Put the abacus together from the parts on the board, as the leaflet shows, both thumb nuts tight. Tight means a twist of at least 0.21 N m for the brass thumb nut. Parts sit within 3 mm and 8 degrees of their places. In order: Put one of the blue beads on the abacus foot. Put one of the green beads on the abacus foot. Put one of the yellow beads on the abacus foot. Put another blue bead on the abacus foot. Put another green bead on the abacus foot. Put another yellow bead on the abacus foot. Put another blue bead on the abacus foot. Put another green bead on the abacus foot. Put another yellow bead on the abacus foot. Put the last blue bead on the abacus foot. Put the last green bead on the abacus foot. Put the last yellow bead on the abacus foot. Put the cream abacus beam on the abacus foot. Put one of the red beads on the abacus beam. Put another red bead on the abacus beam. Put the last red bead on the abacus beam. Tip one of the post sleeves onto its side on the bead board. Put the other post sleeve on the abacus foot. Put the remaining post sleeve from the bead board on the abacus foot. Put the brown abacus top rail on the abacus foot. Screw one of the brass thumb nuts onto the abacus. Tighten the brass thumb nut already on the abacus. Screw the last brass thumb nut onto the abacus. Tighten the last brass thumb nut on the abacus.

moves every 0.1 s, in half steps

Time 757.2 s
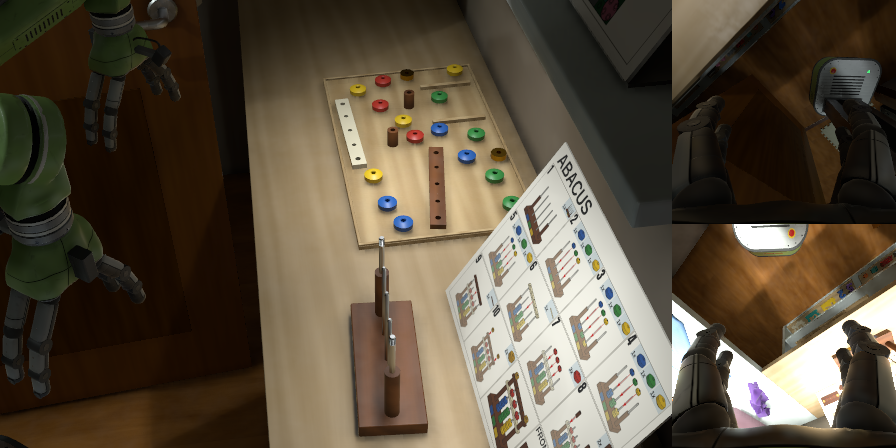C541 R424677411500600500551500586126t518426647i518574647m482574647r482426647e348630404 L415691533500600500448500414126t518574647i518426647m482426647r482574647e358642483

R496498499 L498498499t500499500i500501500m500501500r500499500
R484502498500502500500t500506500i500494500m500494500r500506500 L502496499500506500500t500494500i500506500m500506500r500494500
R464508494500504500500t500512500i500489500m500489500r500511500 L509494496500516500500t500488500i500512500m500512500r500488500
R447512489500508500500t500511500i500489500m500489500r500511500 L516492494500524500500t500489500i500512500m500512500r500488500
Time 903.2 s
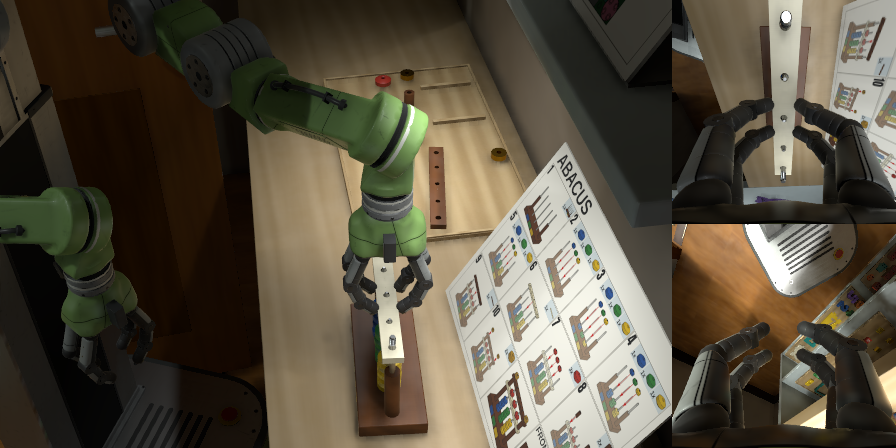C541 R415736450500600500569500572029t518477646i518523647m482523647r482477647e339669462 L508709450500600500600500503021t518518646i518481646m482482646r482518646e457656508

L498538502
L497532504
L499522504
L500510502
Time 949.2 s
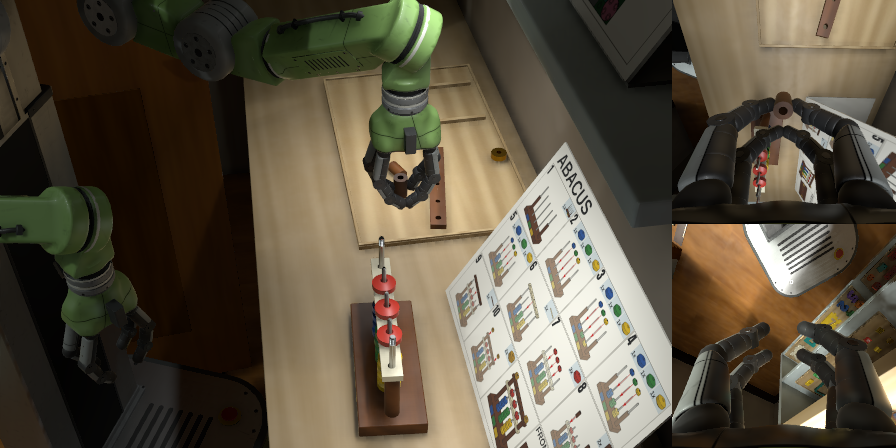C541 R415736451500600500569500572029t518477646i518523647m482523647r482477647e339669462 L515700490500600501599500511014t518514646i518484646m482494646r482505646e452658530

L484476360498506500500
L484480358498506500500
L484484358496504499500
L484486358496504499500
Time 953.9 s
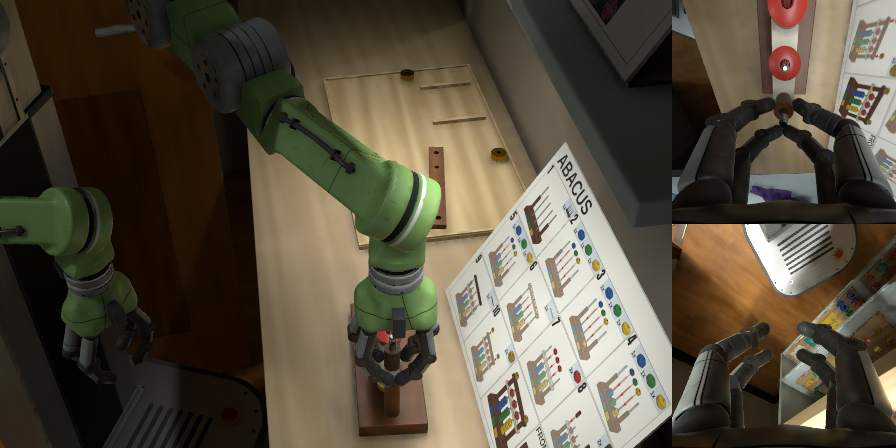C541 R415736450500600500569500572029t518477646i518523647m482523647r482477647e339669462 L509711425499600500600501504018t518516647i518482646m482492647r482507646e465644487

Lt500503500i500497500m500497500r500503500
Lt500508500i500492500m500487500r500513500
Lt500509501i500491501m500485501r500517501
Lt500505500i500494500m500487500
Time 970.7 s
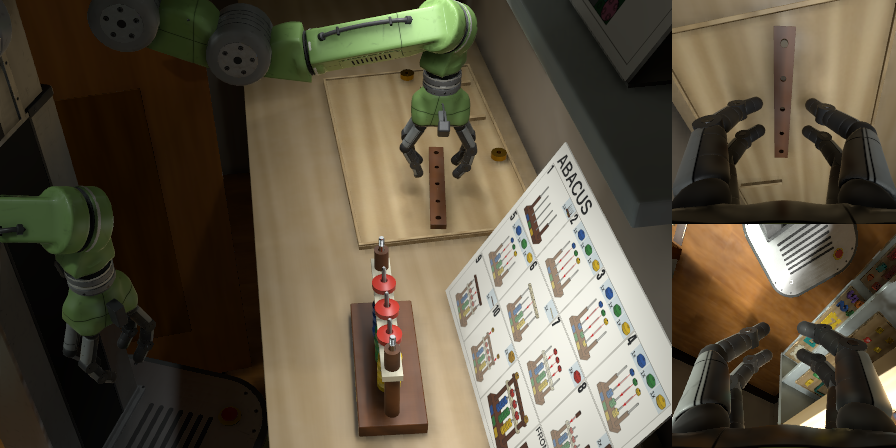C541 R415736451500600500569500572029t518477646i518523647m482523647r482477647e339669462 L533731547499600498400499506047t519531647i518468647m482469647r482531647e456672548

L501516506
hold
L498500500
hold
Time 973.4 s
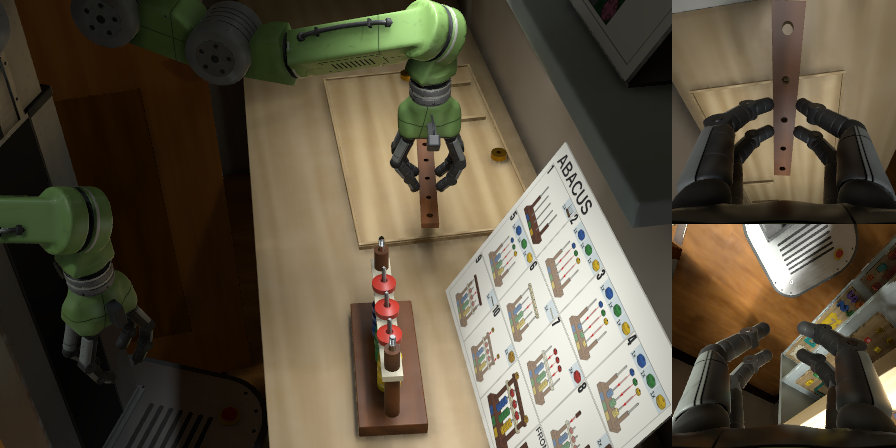C541 R415736450500600500569500572029t518477646i518523647m482523647r482477647e339669462 L526716520501600501400501502023t519520646i518481646m482481646r482520646e452666540

Re500504500 L468432382498496502500e505458458
Re500506500 L467440377498496502500e507456455
Re500506500 L465448373498496502500e510460451
L464456371500496502500
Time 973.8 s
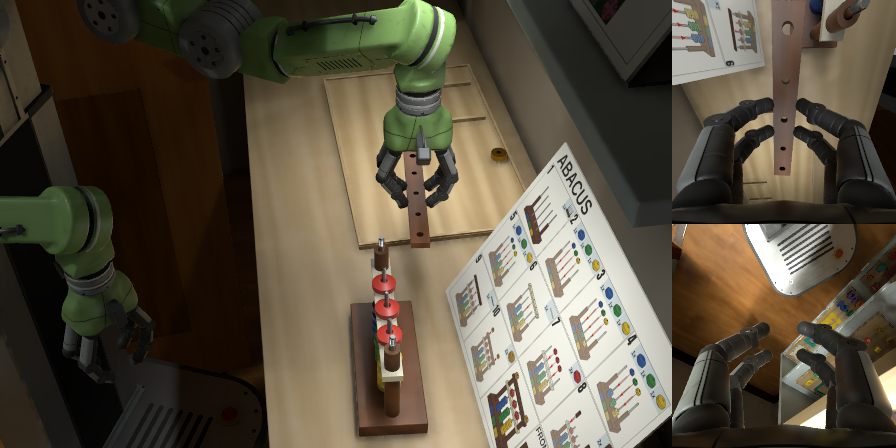C541 R415736451500600500569500572029t518477646i518523647m482523647r482477647e339670462 L520703495501600500400501500023t519520646i518481646m482481646r482520646e453658531

L464466371
L464474371498496500500
L464482371498496500500
L464490373498496500500e511478431
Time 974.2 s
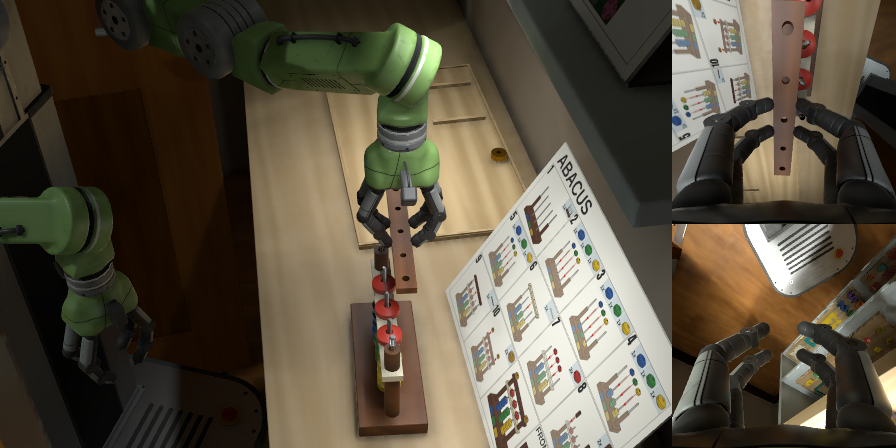C541 R415736450500600500569500572029t518477646i518523647m482523647r482477647e339670462 L512698468500600501400500497023t519520646i518481646m482481646r482520646e456650517

L470500396e509488441
L477506426e505496456
L488504462
hold
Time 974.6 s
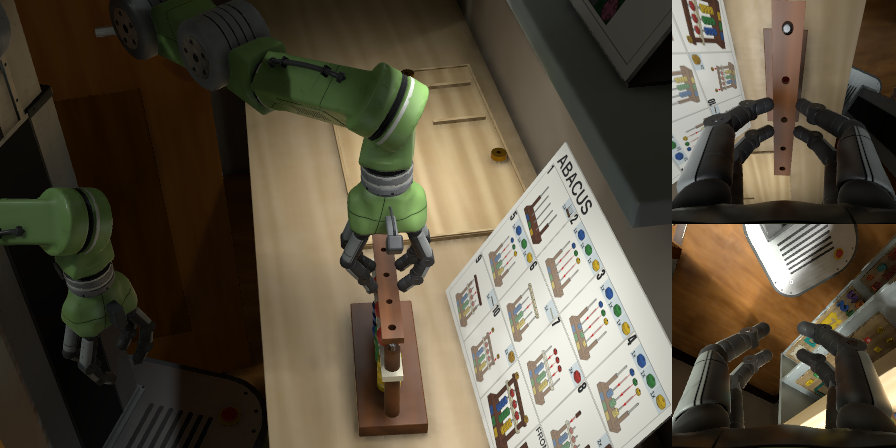C541 R415736450500600500569500572029t518477646i518523647m482523647r482477647e339671462 L508699451500600501400500496023t519520646i518481646m482481646r482520646e457648507

L500498502
hold
hold
hold
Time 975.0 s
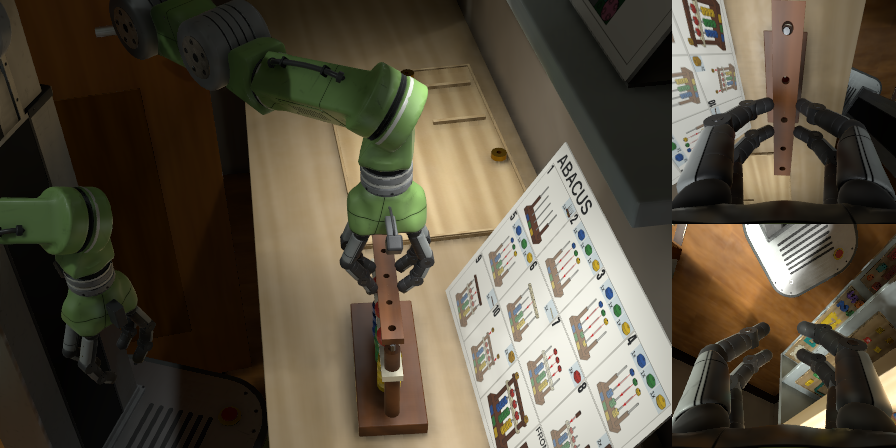C541 R415736450500600500569500572029t518477646i518523647m482523647r482477647e339671462 L508699451500600500400500496023t519520646i518481646m482481646r482520646e457648508

hold
L500500502t500494498i500509497m500510496r500490497
L500506502t500489496i500516494m500517493r500483494
L499508504t500488495i500517493m500519492r500481493
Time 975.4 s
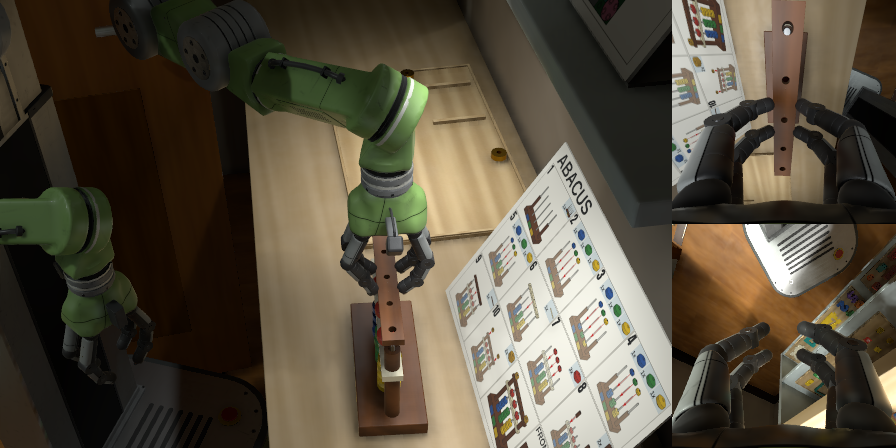C541 R415736450500600500569500572029t518477646i518523647m482523647r482477647e339671462 L508699451500600500400500496022t519519646i518482645m482482645r482519646e457649508

L499510504t500488496m500518493
L500510502
L498510502t500489496
L498508502
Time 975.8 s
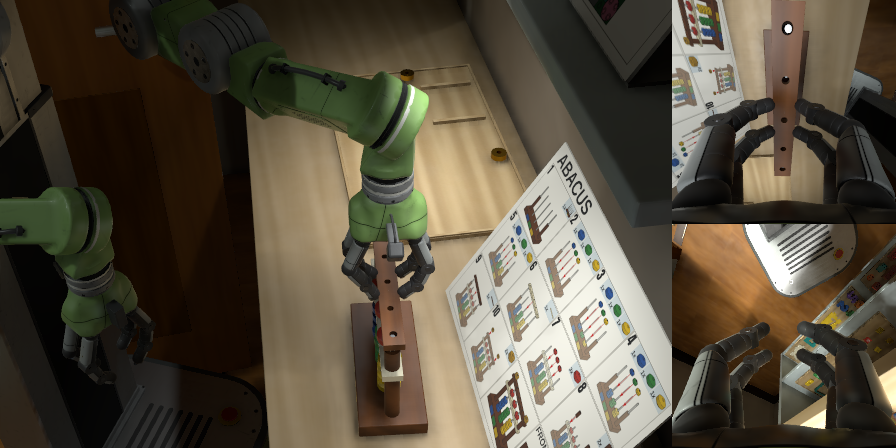C541 R415736450500600500569500572029t518477646i518523647m482523647r482477647e339671462 L508702451500600500400500496021t519519646i518482645m482482645r482519646e457650508

L498510502
L500510502
L500510502
L498510502
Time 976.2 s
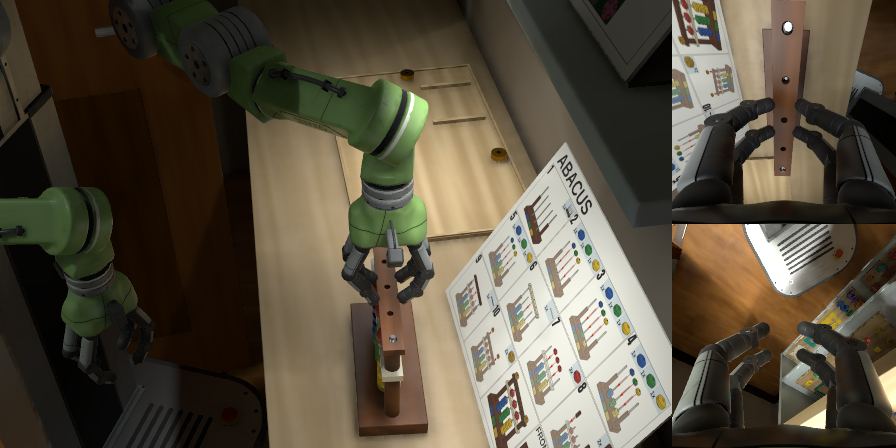C541 R415736450500600500569500572029t518477646i518523647m482523647r482477647e339671462 L508704451500600500400500496021t519519646i518482645m482482645r482519646e457651508

L498510502
L498506502
hold
hold
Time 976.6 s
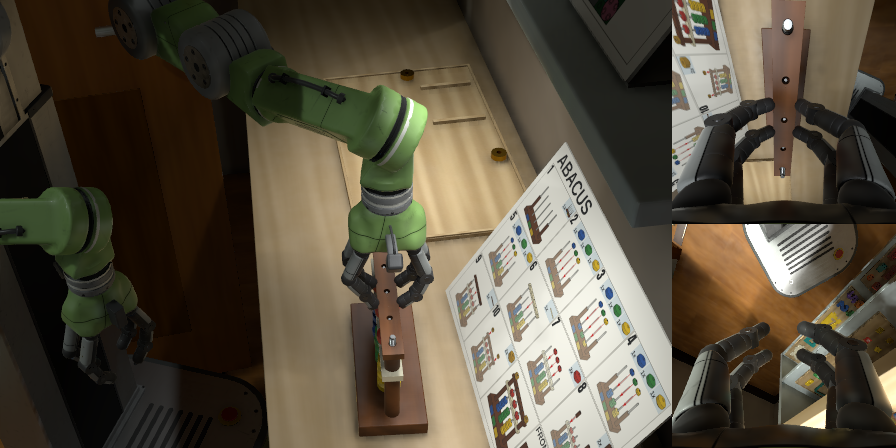C541 R415736450500600500569500572029t518477646i518523647m482523647r482477647e339671462 L508706451500600500400500496021t519519646i518482645m482482645r482519646e457652508

L500498502
hold
Lt500494498i500508497m500509497r500491497
Lt500501500i500501500m500501500r500499500
L498496502i500499500m500499500r500501500
Lt500501500i500499500m500499500r500501500
Lt500502500i500498500m500498500r500502500
Lt500503500i500498500m500498500r500502500
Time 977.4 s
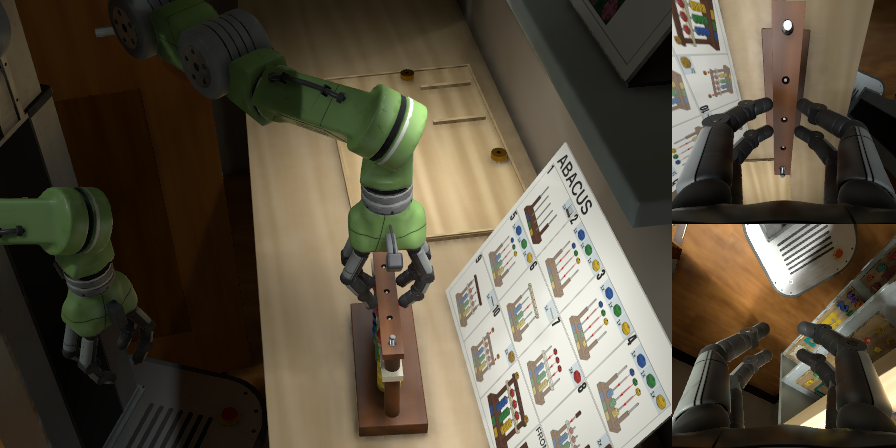C541 R415736450500600500569500572029t518477646i518523647m482523647r482477647e339671462 L508705451500600500400500496026t519522646i518480646m482479646r482521646e457652508

L499484506t500503500i500497500m500497500r500503500
Re500480500 L500460514500498502500i500496500m500496500r500503500e500496502
L503450545t500502500r500503500
L508462588i500497500m500497500
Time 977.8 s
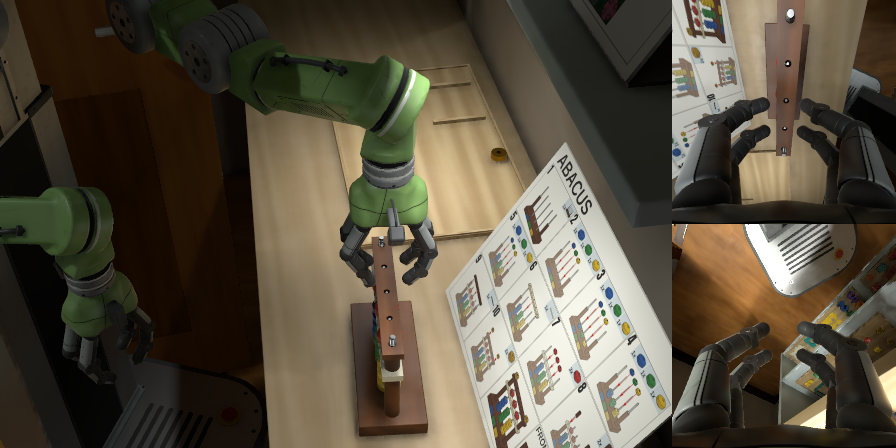C541 R415736450500600500569500572029t518477646i518523647m482523647r482477647e339669462 L508698456500600500400500495033t518525646i518476646m482476646r482525646e457651510

L511484623500498500500i500498501
L513496638t500501501m500499501
L512508644502498502500
L512516642502498502500r500501500
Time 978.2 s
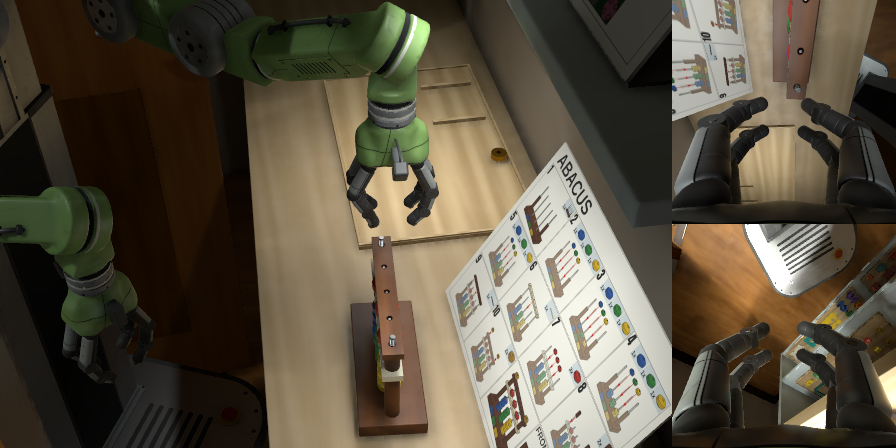C541 R415736451500600500569500572029t518477646i518523647m482523647r482477647e339669462 L511698484500600499400500494036t519526647i518474647m482474647r482525646e451654526

L510522639e472528564
L510526639502498500500e473530556
Re500498498 L512528640504496501500e476530551
L513526638e479524543
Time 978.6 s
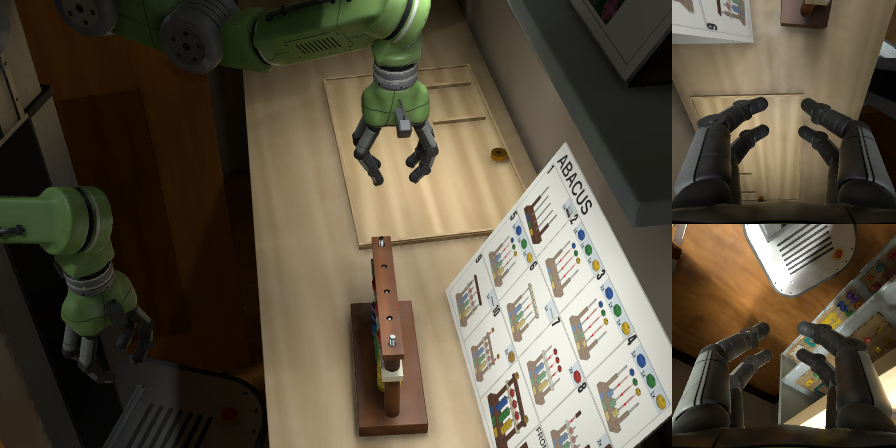C541 R415735451500600500569500572029t518477646i518523647m482523647r482477647e339669462 L513703512500600499400500492036t519526647i518474647m482474647r482526646e445660539

Re500496500 L512528640502498500500e484526540
L510528639502498500500
L511528637502498500500
L511528637
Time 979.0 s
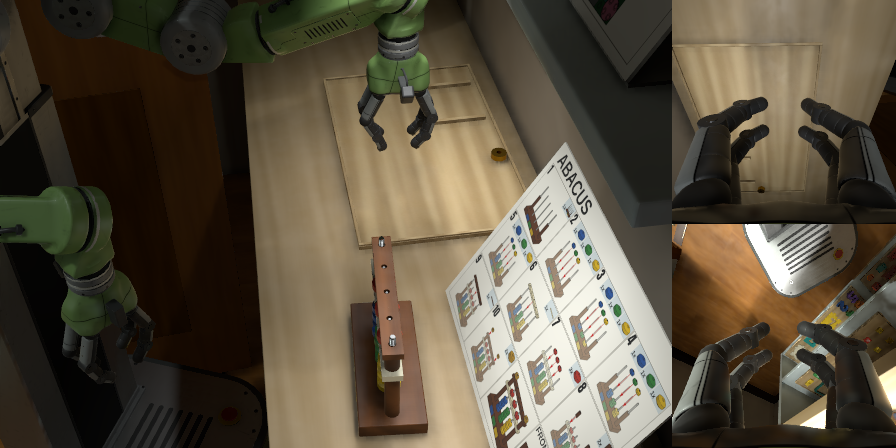C541 R415736451500600500569500572029t518477646i518523647m482523647r482477647e339669462 L516708541500600498400500491036t519526647i518474647m482474647r482526646e442665546

L513528638502498500500
L513528638
L512528640502498500500
L512526640
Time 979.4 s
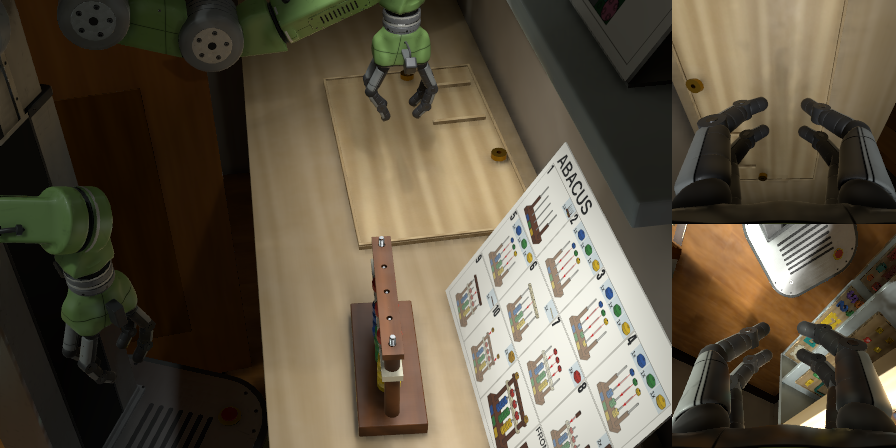C541 R415736451500600500569500572029t518477646i518523647m482523647r482477647e339669462 L518714569499600498401499490036t519526647i518474647m482474647r482526646e445668553

L513526638502496498500
Re500498500 L511528637e535518548
L511526637e538514553
Re500504498 L510526639504498499500e539508559
